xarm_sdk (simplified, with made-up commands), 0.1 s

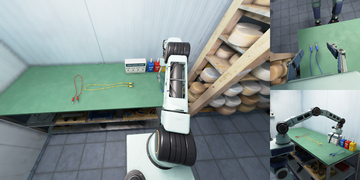R 539 -179 143, -48 -4 -87, -9 100 0, 98. Base. Head -4 52. Camera -5 130 715, 61 -4 -79, -7 -100 0
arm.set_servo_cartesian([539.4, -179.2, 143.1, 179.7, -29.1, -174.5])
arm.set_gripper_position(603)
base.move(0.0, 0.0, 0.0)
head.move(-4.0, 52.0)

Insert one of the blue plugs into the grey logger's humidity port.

arm.set_servo_cartesian([554.5, -178.2, 109.1, 179.3, -28.0, -174.4])
arm.set_gripper_position(357)
base.move(-0.1, -0.2, 0.0)
